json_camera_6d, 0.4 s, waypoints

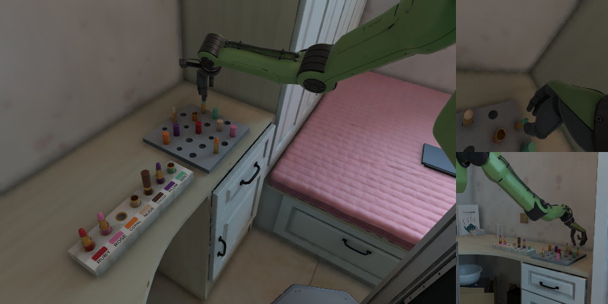R -83 -195 970, -6 74 67, -16 -67 73, 21, tips 15 29 124, 24 65 125, 6 65 125, -10 40 66. Camera 601, 6 -74 -67
{"arm": {"position": [-0.083, -0.195, 0.970], "rotation": [-0.986, 0.061, -0.157, -0.157, -0.665, 0.730], "gripper": 0.021, "thumb": [0.015, 0.029, 0.124], "index": [0.024, 0.065, 0.125], "middle": [0.006, 0.065, 0.125], "ring": [-0.010, 0.040, 0.066]}}

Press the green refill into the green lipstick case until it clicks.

{"arm": {"position": [-0.084, -0.185, 0.979], "rotation": [-0.980, 0.080, -0.184, -0.190, -0.667, 0.721], "gripper": 0.020, "thumb": [0.015, 0.030, 0.124], "index": [0.024, 0.064, 0.125], "middle": [0.006, 0.062, 0.125], "ring": [-0.010, 0.040, 0.066]}}
